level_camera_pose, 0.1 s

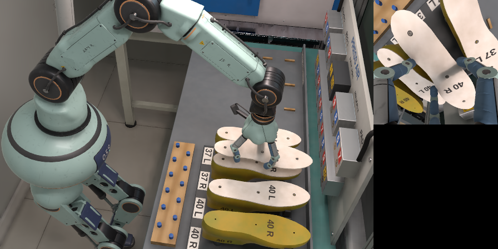R 193 939 751, 0 100 -1, 97 1 24, 84, tips 0 -52 147, 48 27 147, -40 18 147. Base. Camera 1137, 0 74 68, 100 0 0
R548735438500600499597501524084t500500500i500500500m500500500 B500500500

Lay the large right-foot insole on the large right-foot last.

R548735438500600499597501524069t500501500i490494500m504503500 B500473500
